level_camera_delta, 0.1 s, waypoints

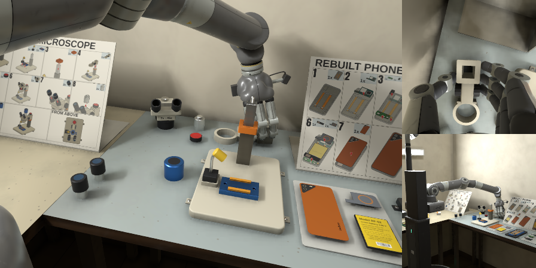R 198 364 734, 26 97 0, 3 0 -100, 47, tips 0 -37 176, 30 34 178, 0 33 178, -30 35 178. Base. Camera 407, 3 47 88, 100 -5 0

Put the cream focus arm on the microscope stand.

R500500500501500500481t500502500i500495500m500495500r500501500 B500500500
